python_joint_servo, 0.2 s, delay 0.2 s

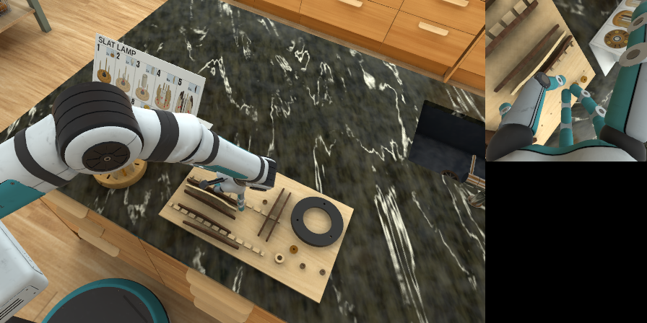R joints 24 62 80 41 57 -62, 642 -107 105, 8 57 -82, 98 12 18, 13, tips 0 -14 147, 112 -36 129, 8 12 147, -8 12 147, -110 -35 132. Torso joints 913. Base. Camera 268 -444 954, 45 32 -83, 66 -75 7
arm.servo_j([0.419, 1.075, 1.391, 0.715, 0.997, -1.089])
arm.gripper.move(0.013)
arm.move_thumb(0.000, -0.014, 0.147)
arm.move_index(0.112, -0.036, 0.129)
arm.move_middle(0.008, 0.012, 0.147)
arm.move_ring(-0.008, 0.012, 0.147)
arm.move_little(-0.110, -0.035, 0.132)
torso.move(0.913)
base.move(0.000, 0.000, 0.000)

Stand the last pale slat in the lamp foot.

arm.servo_j([0.420, 1.121, 1.370, 0.726, 0.979, -1.109])
arm.move_index(0.113, -0.036, 0.129)
arm.move_ring(-0.009, 0.012, 0.147)
arm.move_little(-0.113, -0.036, 0.129)
